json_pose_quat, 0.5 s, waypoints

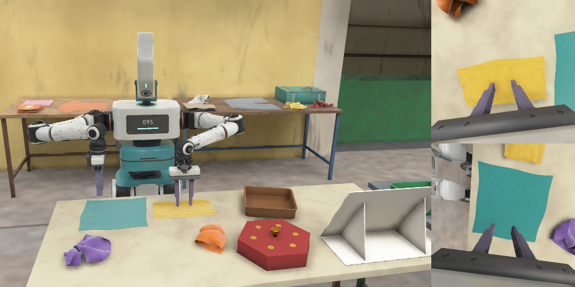R 422 -223 903, 0 -1 -100, 100 -1 0, 46. L 464 131 836, 0 0 -100, -1 -100 0, 46. Base. Camera 2008 -117 1606, -93 23 -30, 23 97 4
{"right": {"position": [0.422, -0.223, 0.903], "rotation": [0.003, 0.710, 0.704, -0.001], "gripper": 0.046}, "left": {"position": [0.464, 0.131, 0.836], "rotation": [0.000, -1.000, 0.006, -0.001], "gripper": 0.046}, "base": [0.000, 0.000, 0.000]}

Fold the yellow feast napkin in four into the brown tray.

{"left": {"position": [0.463, 0.131, 0.815], "rotation": [0.001, -1.000, 0.003, -0.001]}}
